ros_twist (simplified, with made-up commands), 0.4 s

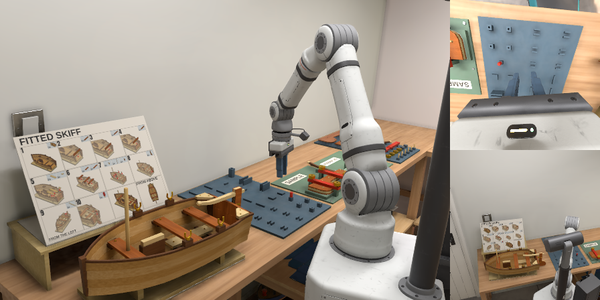R 366 -365 147, -8 2 -100, 17 99 0, 25. Camera 46 1097 698, 33 -89 -30, -93 -36 4

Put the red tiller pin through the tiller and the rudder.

twist: {linear: {x: -0.040, y: -0.163, z: -0.110}, angular: {x: -0.05, y: -0.13, z: -0.72}}
gripper: {position: 0.025}
